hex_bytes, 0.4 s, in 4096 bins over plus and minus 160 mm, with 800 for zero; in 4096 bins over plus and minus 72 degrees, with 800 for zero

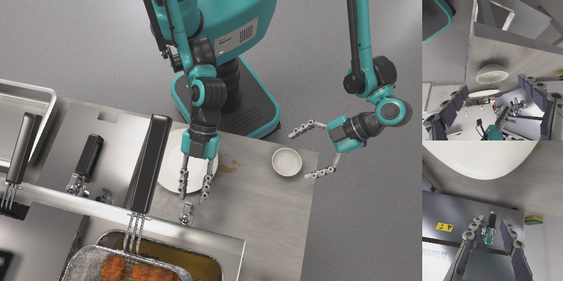R -90 784 139, -19 62 -77, 97 0 -24, 38. L 197 854 252, -72 67 -20, 27 0 -96, 108. Camera 911, -5 94 33, 100 6 0

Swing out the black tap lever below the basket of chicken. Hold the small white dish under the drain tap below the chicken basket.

8047FB9077F78027F9B7C8047FC95380080080011B
